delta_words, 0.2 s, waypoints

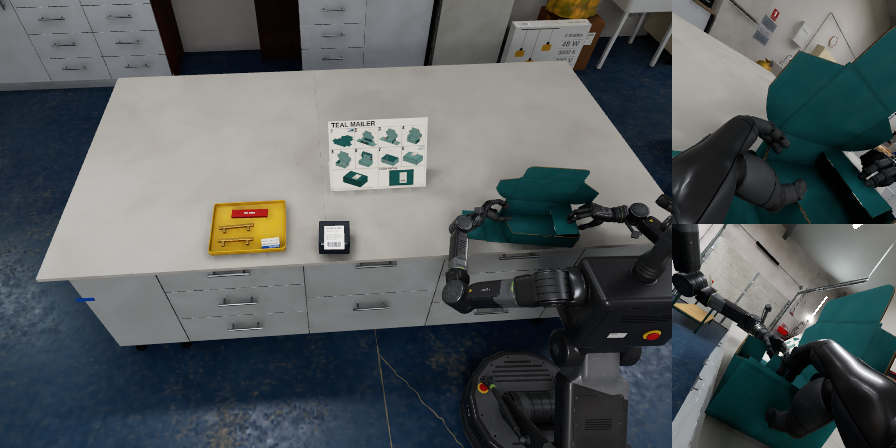R 940 1395 1190, -70 71 7, -70 -71 7, 42, tips 15 18 125, 24 76 125, 6 75 126, -10 40 66, -21 39 60. L 682 1385 1234, 97 24 -8, -11 11 -99, 46, tips 22 -21 124, 24 -83 125, 9 -81 125, -10 -41 63, -21 -39 57. Base. Camera 1466, 0 76 65, 100 0 0

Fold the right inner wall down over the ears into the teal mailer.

R left 1 down 3 tipright 1 close 2t500501500i500499500m500498500l500500500 L right 3 down 11 near 3 tipnear 1 open 11t493509500i500500500m497499501r500500501l500500500 B500500500
